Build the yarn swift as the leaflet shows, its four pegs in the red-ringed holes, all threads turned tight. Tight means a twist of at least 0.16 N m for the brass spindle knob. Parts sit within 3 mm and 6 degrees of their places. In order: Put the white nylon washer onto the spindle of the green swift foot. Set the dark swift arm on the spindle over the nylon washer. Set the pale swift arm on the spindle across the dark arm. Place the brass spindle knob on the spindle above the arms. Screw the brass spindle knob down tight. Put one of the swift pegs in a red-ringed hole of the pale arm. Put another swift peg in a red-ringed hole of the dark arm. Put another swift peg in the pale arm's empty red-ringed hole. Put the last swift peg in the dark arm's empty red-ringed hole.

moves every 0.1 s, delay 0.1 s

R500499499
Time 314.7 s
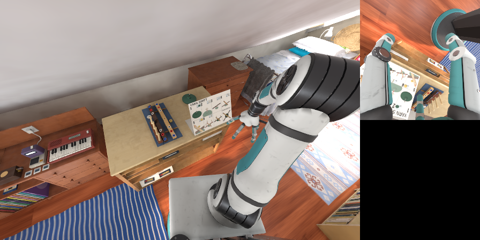C553 R595670362500600500400500492158t500410647i585472647m553573647r447573647l415472647e560539295

Ri502499499l498499499
Ri510497495l490497495
Ri519494489l481494489
Ri518494489l482494489
Ri516495489l484495489
Ri512496491l488496491
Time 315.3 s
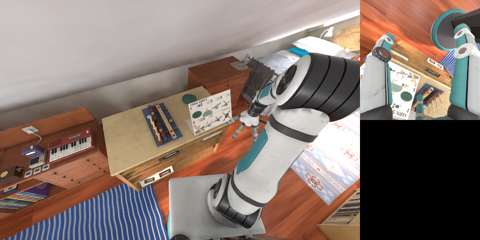C553 R595670362500600500400500492158t500410647i605466636m553573647r447573647l395466636e560539295

hold
hold
R498499499
R489499500t500504500m498497500r502497500
R476498502t500507500m496494500r504494500
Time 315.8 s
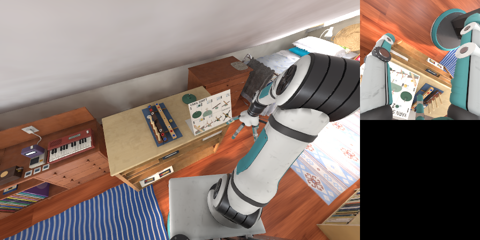C553 R593670362500600500400500492158t500411647i613463629m552572647r448572647l387463629e559539295

R459496506500499500500t500510500m494492500r506492500
R446496508500498500500t500510500m494492500r506492500
R439496508500498500500t500509500m494492500r506492500
R437495508500498501500t500507500m494491500r506491500
R436495508501498501500t500505500m494491500r506491500
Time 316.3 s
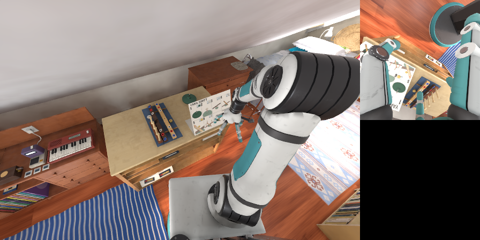C553 R565668367501600499401501489131t500426647i613463629m543559647r457559647l387463629e549537293

R436495509501497501500t500505500m494491500r506491500
R436495509500497501500t500506500m493491500r507491500
R436495509500497501500t500507500m493491500r507491500
R436495509500497501500t500508500m493491500r507491500
R437496509500497501500t500508500m493491500r507491500
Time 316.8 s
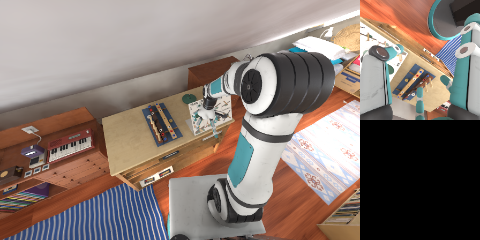C553 R530666372501600500401501484103t500435647i613463629m533546647r467546647l387463629e539537295

R437495510500497501500t500508500m493491500r507491500
R437495509500497501500t500508500m493491500r507491500
R437495509500497501500t500508500m493490500r507490500
R437495509500497502500t500510500m493490500r507490500
R437495509500497502500t500511500m497495500r503495500
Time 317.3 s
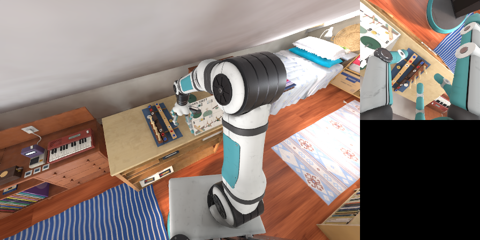C553 R495664377501600500402501479072t500448647i613463629m523532647r477532647l387463629e527541301

R437495509500497501500t500511500m497495500r503495500
R437495509500497501500t500511500
R437495509501498501500m498497500r502497500
R437495509501498501500t500506500
R438495509500497501500t500503499m498497499r502497499
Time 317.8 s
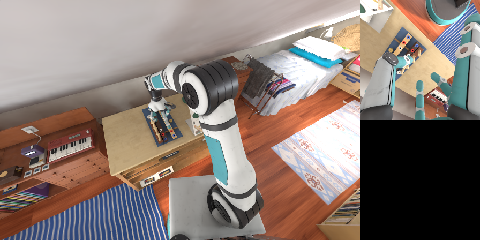C553 R461661383501600500403501474054t500463647i613463629m520527647r480527647l387463629e512551308

R438495509t500509497i498501502m495494497r505494497l502501502
R438495509501498501500t500502500i500500499m500500499r500500499l500500499
R442496508501498501500i500500499l500500499
R450496507i501500499m502503501r498503501l499500499
R463496505500499501500r499502501
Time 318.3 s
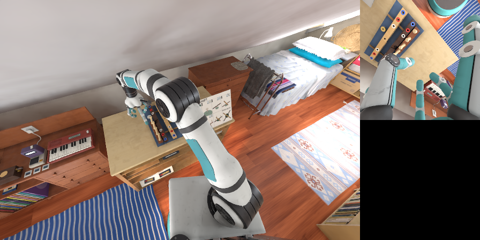C553 R429660388501600500404501471049t500467647i612464629m519526646r481526646l388464629e495568316

R475497502i501500500l499500500
R489498501
R498498499
hold
hold
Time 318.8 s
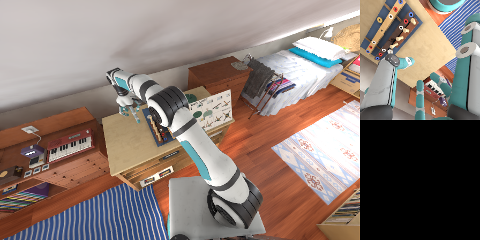C553 R421659389500600500405500470051t500466647i613463629m519527646r481527646l387463629e491573317

hold
hold
hold
R502498498
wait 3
R502500499
R502504499e499508501
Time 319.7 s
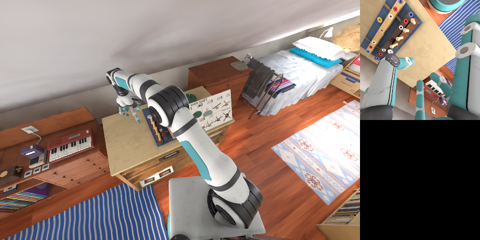C553 R422659389500600500405500470051t500466647i613463629m519527646r481527646l387463629e491573317

R502510499e499514501
R501516499e499520501
R501520499e498522501
R501523498e498523501
R502522498e498523501
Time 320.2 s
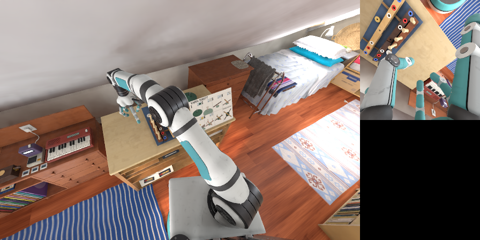C553 R422660389500600500405500470051t500466647i613463629m519527646r481527646l387463629e491575317

R502520499e499523501
R501518499e499523501
R501518499e499523501
R501519499e499523501
R501518499e499522501
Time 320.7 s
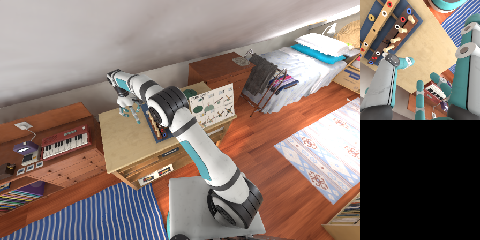C553 R422661389500600500405500470051t500466647i613463629m519527646r481527646l387463629e491575317

R501517499e499521500
R502518499e499521501
R502518499e499521501
R501516499e499521500
R501517499e499522500
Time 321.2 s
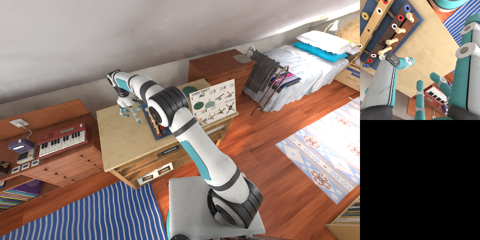C553 R422661389500600500405500470051t500466647i613463629m519527646r481527646l387463629e491575317

R501519499e499523500
R501519499e499523501
R501518499e499522500
R502518498e499522500
R502515498e500522500
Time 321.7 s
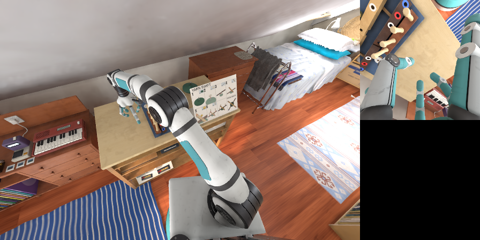C553 R422661389500600500405500470051t500466647i613463629m519527646r481527646l387463629e491575317

R501510499e499518500
R501504499e499511501
hold
hold
hold
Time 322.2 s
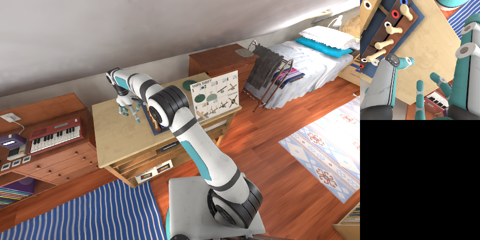C553 R422658389500600500405500470051t500466647i613463629m519527646r481527646l387463629e491573317

R501500499
hold
B503500500
B509499500
B518497500
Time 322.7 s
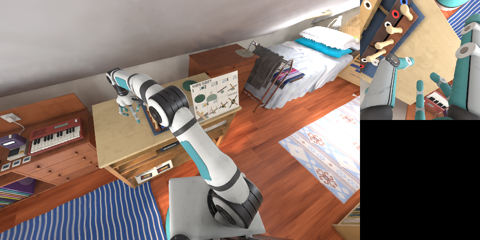C553 R422658389500600500405500470051t500466647i613463629m519527646r481527646l387463629e491573318

B526496500
B533495500
B539494500
B544494500
B547493500
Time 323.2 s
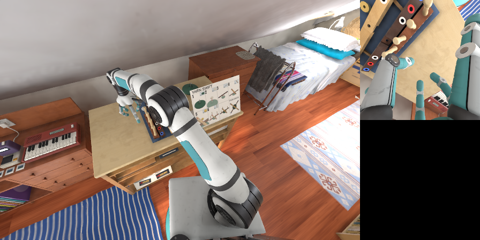C553 R422659389500600500405500470051t500466647i613463629m519527646r481527646l387463629e491573318

B549493500
B549493500
B548493500
B545493500
B540494500
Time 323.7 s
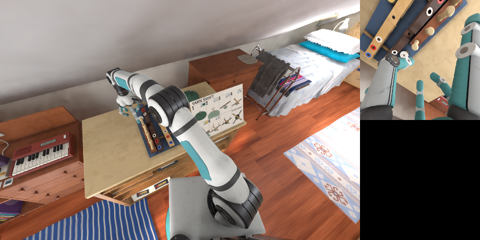C553 R422659389500600500405500470051t500466647i613463629m519527646r481527646l387463629e491573317

B534495500
B527496500
B520498500
B512499500
hold
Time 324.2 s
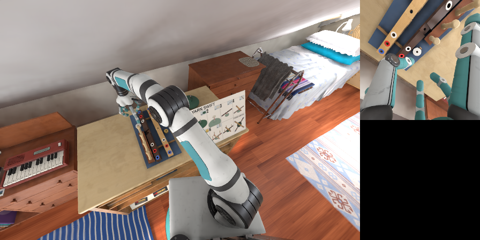C553 R421659388500600500405500470051t500466647i613463629m519527646r481527646l387463629e491573316

hold
hold
hold
hold
R500509503
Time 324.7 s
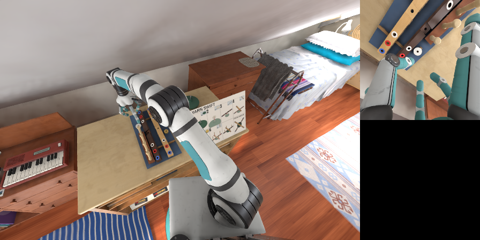C553 R422659389500600500405500470051t500466647i613463629m519527646r481527646l387463629e491573317

R500518505
R500522506
R500519506
R500511503
hold
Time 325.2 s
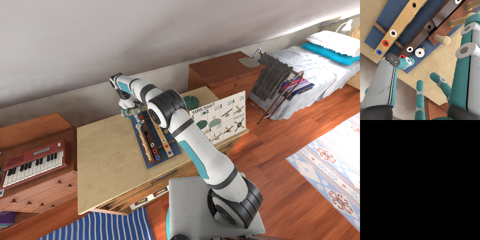C553 R421668392500600500405500470051t500466647i613463629m519527646r481527646l387463629e489580320

hold
hold
R504501494500506500500
R506503489501513499500
R507506486502521498500
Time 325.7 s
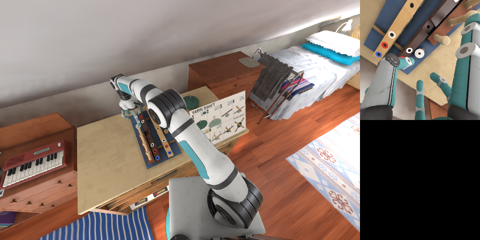C553 R422669390501600500402501479051t500466647i613463629m519527646r481527646l387463629e490577319

R507508486502529498500
R504512493502534498500
R500514501503535498500
R497516506504536497500
R495515509504535498500
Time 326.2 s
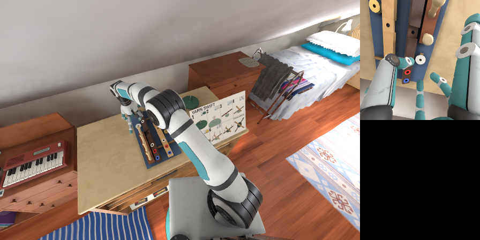C553 R423676388507600503408505540051t500466647i613464629m519527646r481527646l387464629e487579318

R496517508504532499500
R497519507504527499500
R498520504502516499500
R500518501501505500500
R501510500
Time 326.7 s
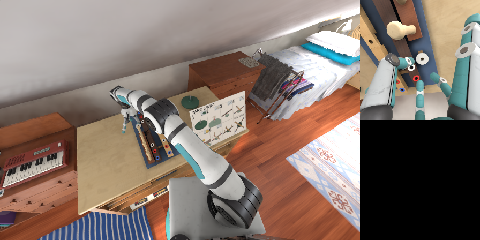C553 R421687392510599505430504572051t500466647i613464629m519527646r481527646l387464629e484590321

hold
hold
hold
R501506499
R501514499
R502520499
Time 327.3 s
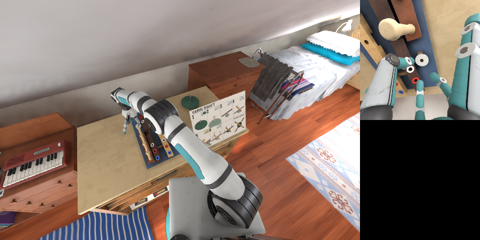C553 R421690392510599505430503571051t500466647i613464629m519527646r481527646l387464629e483593322

R502522499
R501520499
R501516499
R501512499
R501509499
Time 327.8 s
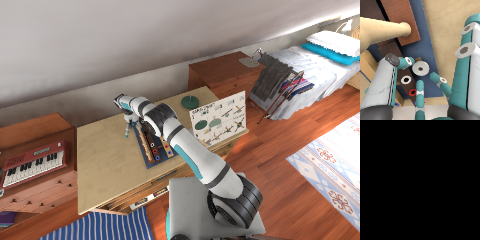C553 R421701392510599505430504571051t500466647i613464629m519527646r481527646l387464629e482598323

R501504499
hold
Rm501501501
hold
R502499499500499500500
R503500500500496500500
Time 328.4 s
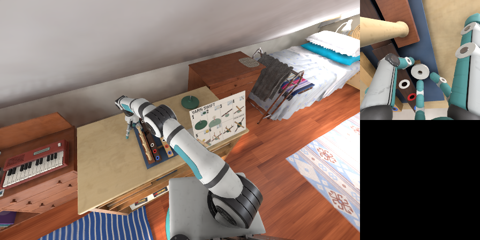C553 R421703392510599505430503571051t500466647i613464629m519526646r481527646l387464629e482599323

R504500501499494500500m501501501
R504500500499495499500m501501501
hold
hold
Rt500502500m499498500r501499500
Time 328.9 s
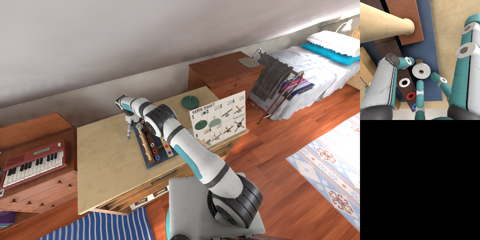C553 R421702392510599505425504566052t500466647i613464629m520528647r481527646l387464629e482599324

Rt500506500m496495500r503496500
Rm494492500r505493500
Rt500506500m495493500r503496500
Rt500506500r503496500
Rt500501500m499498499r500499500
Rt500505497i499500501m496494497r503496498l502500501
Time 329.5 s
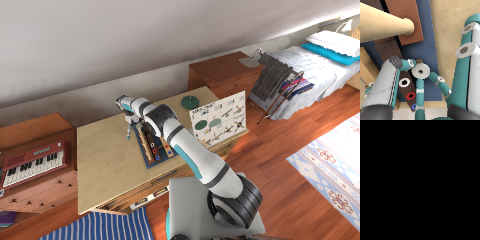C553 R421702392509599505425504566038t500474647i613464629m517523648r484522647l387464629e482599323

Rt500506496i496501504m495493496r504495497l504501504
R502499499t500508496i494502505m494492496r505493496l505502505
R502490498t500508497i494502505m494492496r505493497l506502505
R501477498t500508497i494502505m494491496l506502505
R501460499i494502505l506502504
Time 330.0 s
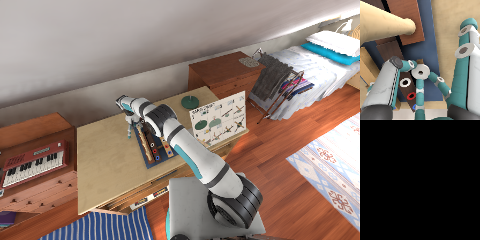C553 R422700392510599505425505566035t500475646i607465634m516522646r486520646l394466635e483596323

R503449501i494502505l503501502
R513448508i494502504m494492497l501500501
R525456516i497501502r505495498
R539472526l498499499
R547488532i497501502r505495497
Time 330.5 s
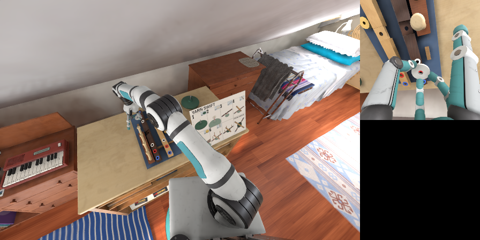C553 R429677397510599505425504566035t500475646i599468640m516522647r486520646l401468641e490583323

R551496535
R551498534500500500500
R551497534
R550497534
R550497534
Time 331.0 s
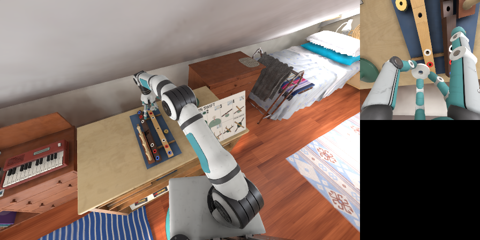C553 R456675416510599504425504566035t500475646i597469642m516522647r486519646l400467640e502582332

R550498534
R547498531
R540498527
R530498520
R520498513
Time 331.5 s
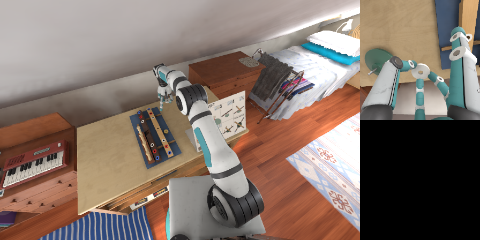C553 R479674433510599504425504566035t500475646i597469642m516522647r486519646l400467640e512588339

R510499505
hold
R502498499
Ri499500500r506496497l501500501
R501499499
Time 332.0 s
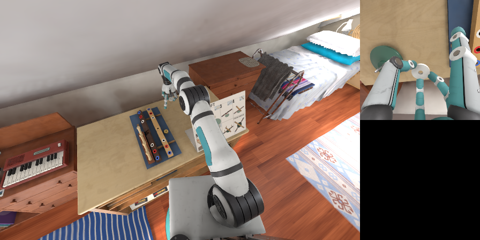C553 R483674436510599505425504566035t500475646i596469642m516522647r486520646l400467640e513589340

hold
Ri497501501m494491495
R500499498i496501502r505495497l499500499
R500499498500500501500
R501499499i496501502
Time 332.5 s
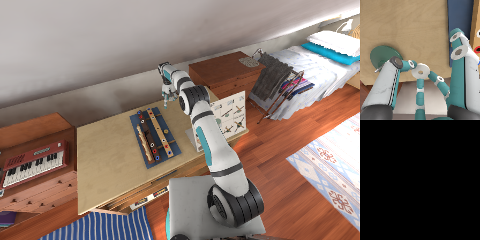C553 R482674436510599505425504566035t500475646i593470644m516521647r487520646l403468642e513589340

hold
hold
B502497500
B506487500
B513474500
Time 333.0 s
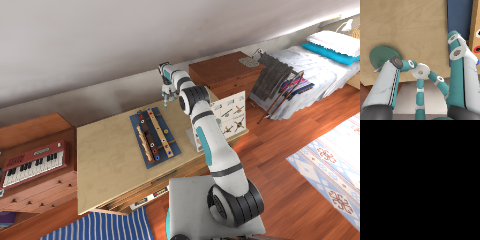C553 R483674436509599505425504566035t500475646i590471645m516521647r487520646l405469643e515589341

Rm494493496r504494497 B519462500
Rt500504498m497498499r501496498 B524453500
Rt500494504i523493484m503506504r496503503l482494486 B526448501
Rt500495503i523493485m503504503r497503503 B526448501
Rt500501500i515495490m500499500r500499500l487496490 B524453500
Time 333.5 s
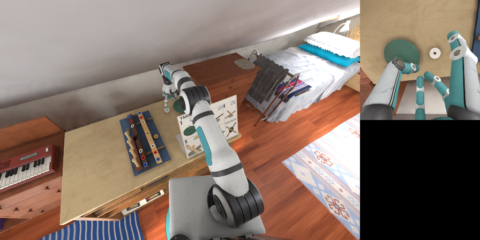C553 R483675436509599504425504566023t500481644i600467639m511516645r489516644l398467639e516589341

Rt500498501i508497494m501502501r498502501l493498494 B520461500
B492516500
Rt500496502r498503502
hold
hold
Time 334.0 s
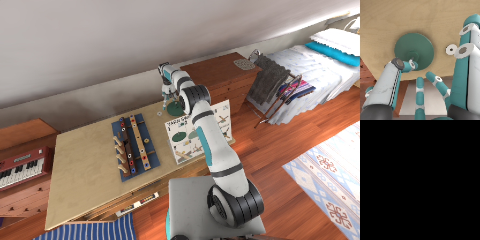C553 R480673434509599505425504566029t500478646i612463630m513518646r487518646l388464630e510587339

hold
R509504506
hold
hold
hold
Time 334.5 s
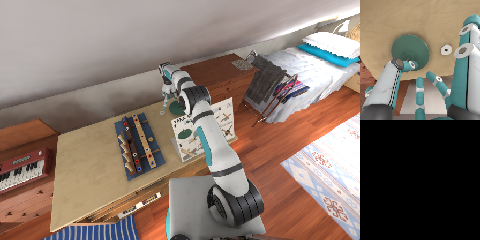C553 R483674436509599505425504566030t500477646i612463630m513519646r486519647l388464630e513588340

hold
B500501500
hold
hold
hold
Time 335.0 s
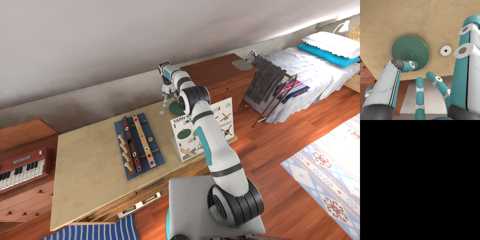C553 R483675436509599505425504566030t500477646i612463630m513519646r486519647l388464630e513589340

R503498499
Rt500497501m502502501r499502501
Rt500482505m510514505r490514505
Rt500459506m523531506r479528506
Rt500447502m534546501r466546501
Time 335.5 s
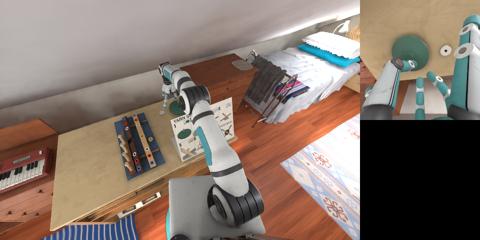C553 R483674436509599505425504566048t500467650i612463630m518526649r482526650l388464630e513589340

Rt500455497m526535499r474536498
Rt500472495m518525495r482525495
Rt500486496m510513495r490514495
Rt500492497
Rm503504498
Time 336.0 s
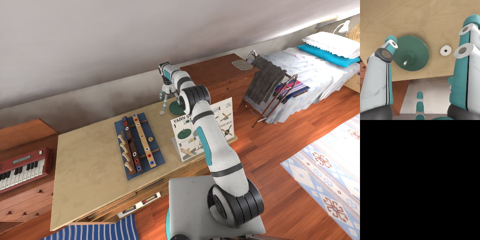C553 R483674436509599505425504566158t500412648i612463630m551570648r449570648l388464630e513589340

Rt500507499i501500499m499499499r501499499
Rt500512500m496496500r503495500
Rt500513500m495493500r505493500
Rt500510499m494492499r506492499
Rm494492499r506492499
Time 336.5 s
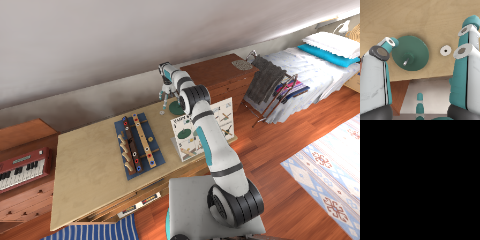C553 R483674436509599505425504566141t500424647i611464631m547565647r453564647l388464630e513589340

Rt500504499m494492499r506492499
Rt500504500m494492500r506493500
Rt500505500m494491500r506492500
Rt500507500m493491500r506491500
Rt500508500m493490500r507491500
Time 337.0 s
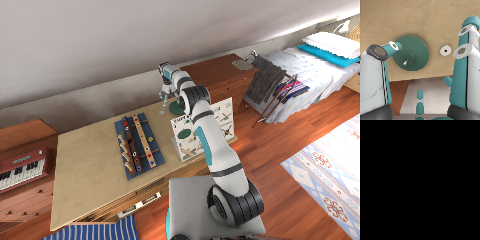C553 R483674436509599505425504566118t500431646i611464631m539553646r461554647l388464630e513589340

Rt500508500m493490500r507490500
Rt500507500m493490500r507490500
Rt500507500m493490500r507490500
Rt500507500m493491497r507490498
Rt500509500m493491493r507490494
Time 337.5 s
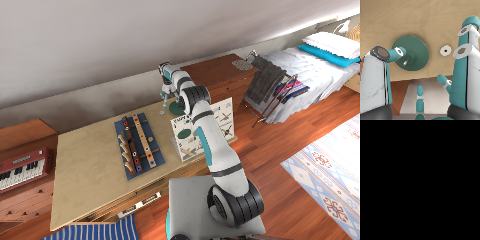C553 R483674436509599505425504566087t500442646i611464631m528539646r471540647l388464630e513589340

Rt500510500m494491491r507491490
Rt500511500m496495494r506492489
Rt500511495m497496494r503496494
Rt500511491m497496494r502497495
Rt500511488
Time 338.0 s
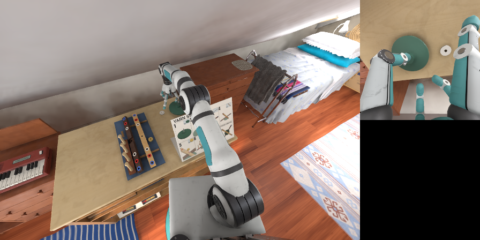C553 R483674436509599505425504566057t500459644i611464631m520528636r480527635l388464630e513589340

Rt500508494m499499499r501498498
Rt500503501i500500499m498497498r503496498l501500501
Rt500498502i502499498m500499500r500499500l499500499
Rt500501496
Rt500502497i503499497m499499499r501499499l500500499
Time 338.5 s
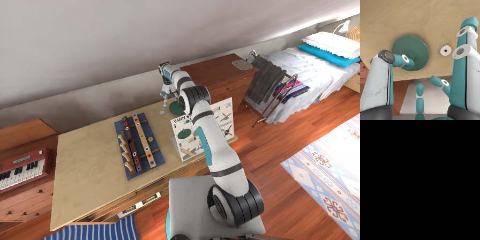C553 R483674436509599505425504566047t500466637i610464632m518524632r482524632l388464630e513589340

Rt500500498i503499497m500501500r499501500l498499498
Rt500501499
Rm501501501
Rr500501501l499500499
hold
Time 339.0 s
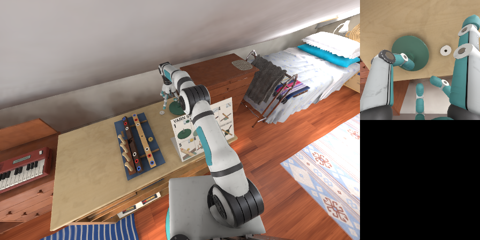C553 R483674436509599505425504566047t500469633i611464631m518525633r481525632l387463629e513589340

hold
R502498499
R503498499
hold
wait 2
R492503496499496501500
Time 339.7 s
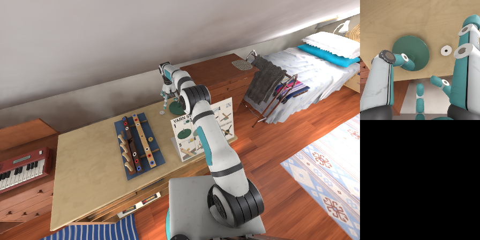C553 R483674436509599505425504566047t500469633i611464630m518525633r482526633l388464630e514588340

R482508492498489502500
R472513487497480503500
R466517485497473504500
R466523485497472505500
R472526487497476504500
